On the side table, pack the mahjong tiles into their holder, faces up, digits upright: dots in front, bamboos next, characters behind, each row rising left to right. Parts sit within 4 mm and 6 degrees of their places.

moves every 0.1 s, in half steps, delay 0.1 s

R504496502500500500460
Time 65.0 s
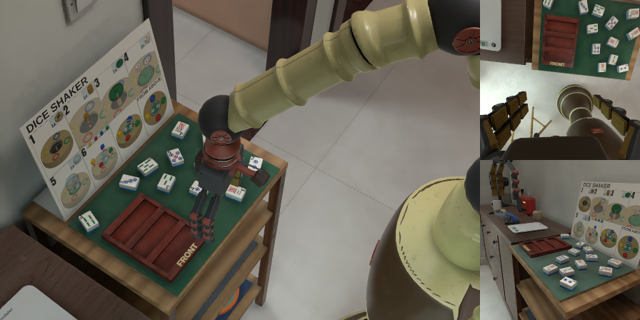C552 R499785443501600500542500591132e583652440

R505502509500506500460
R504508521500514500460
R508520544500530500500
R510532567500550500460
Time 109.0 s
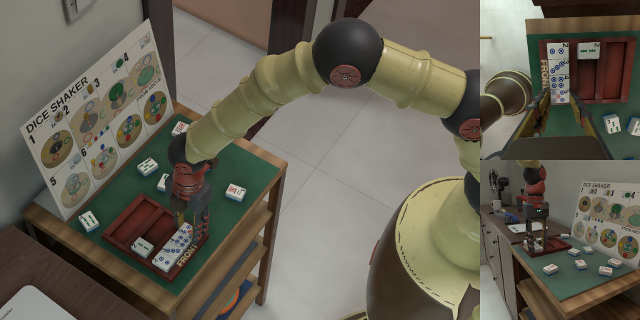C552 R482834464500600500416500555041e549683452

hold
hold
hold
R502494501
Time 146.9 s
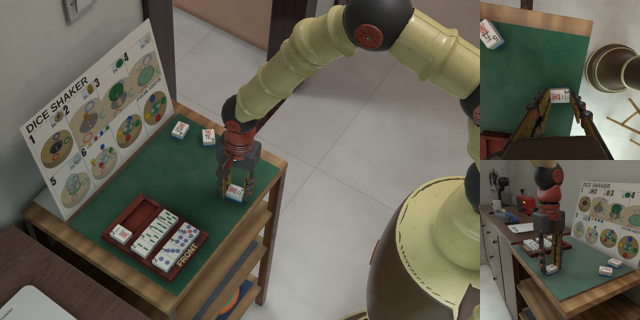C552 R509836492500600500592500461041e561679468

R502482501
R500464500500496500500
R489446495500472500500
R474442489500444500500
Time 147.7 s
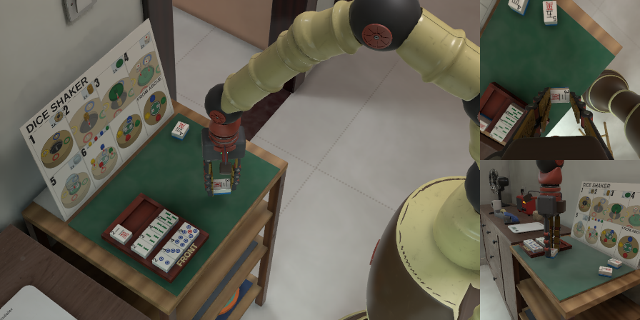C552 R498825488500600500598500519041e562674463

R444494479499420502500
R446496478499420502500
R447496476499420502500
R444496477499420502500
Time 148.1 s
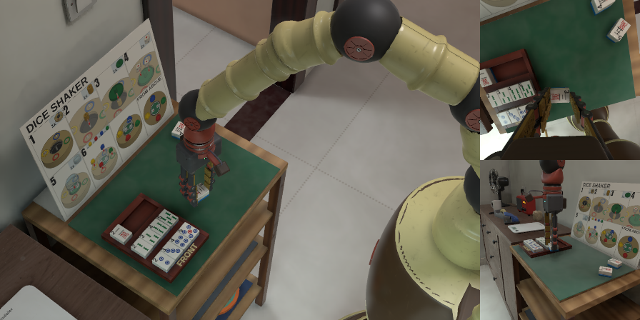C552 R484825482500600500564500577041e554679460

R444496477500420500500
R444496477500420500500
R444496479501420503500
R446496478499420502500
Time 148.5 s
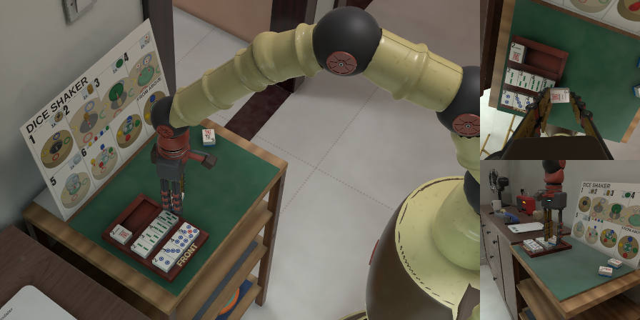C552 R473825478501600500517500599041e549683458

R444494477499418502500
R444496479499420502500
R444498477501420503500
R448498479501422503500
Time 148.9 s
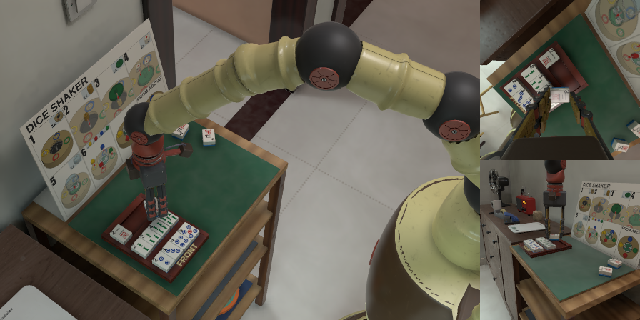C552 R460825473501600500457501590041e542689456

R456498482499432502500
R463500485499444502500
R474504489499462502500
R485504494501478503500
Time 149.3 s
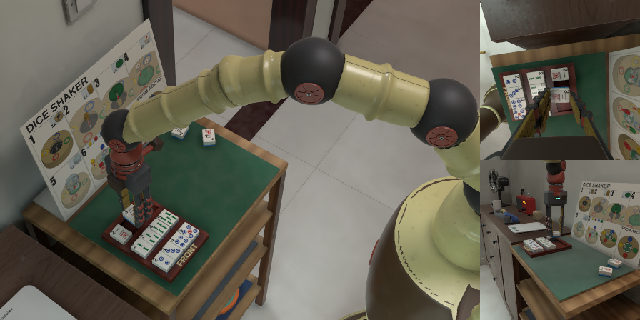C552 R450826469500600500420500560041e537696454

R496506498500490500500
R500502500
R502500501
hold
